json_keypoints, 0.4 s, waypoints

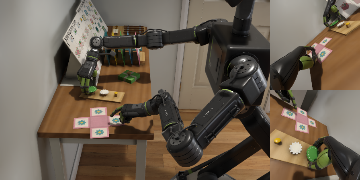R 637 -194 838, 1 2 -100, 37 93 2, 59, tips 15 9 125, 24 84 126, 6 83 125, -10 41 64, -22 40 57. L 458 60 819, 35 -7 -93, -91 19 -36, 0, tips 33 -78 95, 29 -110 121, 5 -40 64, -10 -38 58, -22 -37 55. Base. Camera 419 1108 1626, 0 -85 -52, -100 -1 2
{"right": {"points": [636.2, -196.6, 957.8, 622.4, -230.4, 836.8, 651.9, -157.0, 838.8], "thumb": [15.0, 9.4, 124.6], "index": [23.9, 83.7, 125.8], "middle": [6.0, 83.2, 125.4], "ring": [-9.7, 40.9, 63.5], "little": [-21.5, 39.8, 57.4]}, "left": {"points": [416.0, 68.8, 931.2, 448.9, 61.8, 815.5, 467.2, 58.0, 822.7], "thumb": [33.1, -77.7, 94.8], "index": [28.9, -110.1, 121.4], "middle": [5.4, -40.4, 63.8], "ring": [-9.7, -37.6, 58.5], "little": [-21.9, -37.4, 54.6]}, "base": [0.0, 0.0, 0.000]}

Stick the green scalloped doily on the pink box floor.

{"right": {"points": [636.2, -196.9, 971.4, 622.8, -230.0, 850.5, 651.6, -158.1, 852.4], "thumb": [15.0, 9.6, 124.7], "index": [23.9, 82.8, 125.8], "middle": [6.0, 82.8, 125.3], "ring": [-9.7, 40.5, 64.3], "little": [-21.3, 39.9, 57.5]}, "left": {"points": [416.1, 68.9, 931.1, 449.0, 61.9, 815.5, 467.3, 58.1, 822.6], "thumb": [33.0, -77.9, 95.0], "index": [28.8, -110.7, 121.0], "middle": [5.4, -40.4, 64.3], "ring": [-9.8, -37.6, 58.4], "little": [-21.4, -37.7, 54.8]}, "base": [-0.1, -0.1, 0.000]}
